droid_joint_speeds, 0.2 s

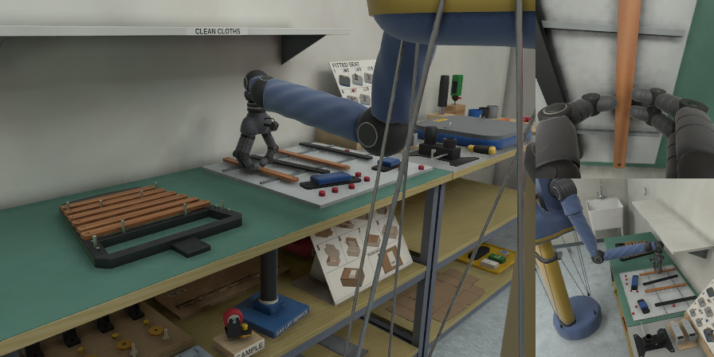R joints 8 10 33 89 20 -102 -114, 593 -664 789, 0 0 -100, 49 87 0, 18, tips 0 -23 159, 15 18 160, -15 18 160. Torso joints 925. Base. Camera 82 763 1199, 30 -91 -28, -95 -32 0

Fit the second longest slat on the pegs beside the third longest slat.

[-0.01, 0.02, -0.02, 0.08, -0.01, -0.08, 0.03, 0.98, 0.000, 0.000, 0.000, 0.000, 0.000, 0.000, 0.000, 0.000, 0.000, 0.000, 0.000, 0.000, 0.00]
